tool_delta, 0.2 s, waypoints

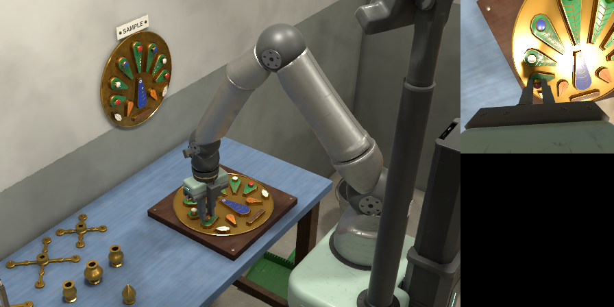R -61 1062 1317, 0 100 0, 79 0 61, 16. Camera 1124, 0 55 83, 100 0 0

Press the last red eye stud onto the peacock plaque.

R500500503500500500484
